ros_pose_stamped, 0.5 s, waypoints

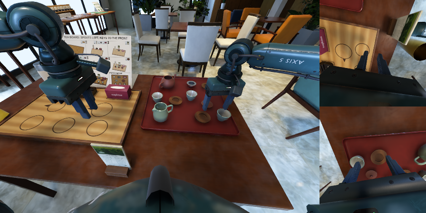R 459 -222 856, -1 0 -100, -7 100 0, 74. L 360 208 934, 1 0 -100, -99 14 -1, 27. Base. Head 0 43. Camera 112 0 1179, 73 0 -68, 0 -100 0
right_pose: {position: {x: 0.4593, y: -0.2219, z: 0.8559}, orientation: {x: 0.035, y: -0.999, z: 0.002, w: 0.003}}
right_gripper: {position: 0.0743}
left_pose: {position: {x: 0.3600, y: 0.2081, z: 0.9338}, orientation: {x: -0.655, y: 0.756, z: -0.004, w: 0.003}}
left_gripper: {position: 0.0275}
base: {forward: 0.0000, left: 0.0000, turn_left: 0.000}
head: {pan: 0.002, tilt: 0.749}

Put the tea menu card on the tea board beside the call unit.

right_pose: {position: {x: 0.4590, y: -0.2212, z: 0.8563}, orientation: {x: 0.037, y: -0.999, z: 0.004, w: 0.005}}
left_pose: {position: {x: 0.3599, y: 0.2081, z: 0.9338}, orientation: {x: -0.655, y: 0.756, z: -0.004, w: 0.004}}
base: {forward: -0.0437, left: -0.0353, turn_left: 0.027}
head: {pan: -0.001, tilt: 0.747}
